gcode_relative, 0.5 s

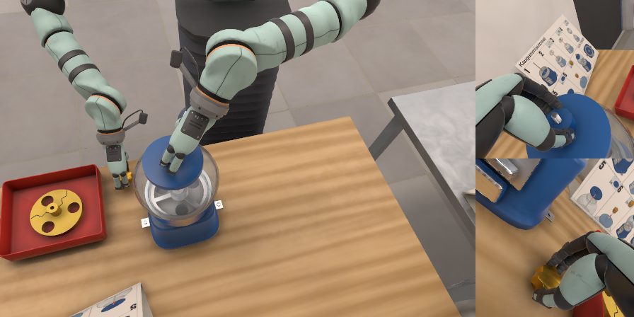R 438 -331 21, 0 0 -100, 100 -4 0, 29, tips 13 17 105, 18 58 105, 4 58 105. L 550 -192 301, -12 -34 -93, -92 39 -2, 25, tips 13 -19 104, 18 -56 105, 3 -57 105. Camera 862 -159 825, -48 14 -86, 15 99 8

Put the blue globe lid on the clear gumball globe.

T1 G91 G1 X0.2 Y0.2 Z19.2 A0.0 B0.0 C0.0 S13.9
T1 M100 (thumb) -0.5 1.5 0.0
T1 M100 (middle) 0.7 1.3 0.9
T2 G91 G1 X0.6 Y0.1 Z-1.4 A0.0 B0.0 C0.0 S11.3
T2 M100 (thumb) -1.1 15.1 4.0
T2 M100 (index) 0.6 -8.9 3.7
T2 M100 (middle) -1.1 -6.3 2.2
